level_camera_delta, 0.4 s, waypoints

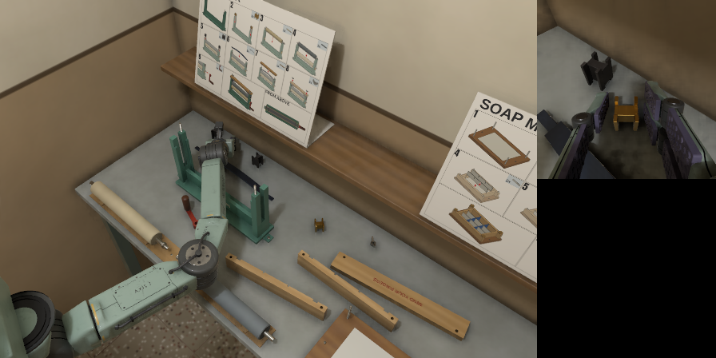R -167 1078 1120, 3 58 82, 100 0 -4, 40. Base. Camera 1911, -1 75 66, 100 2 0

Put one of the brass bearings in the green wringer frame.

R500502502500501500460 B500501500
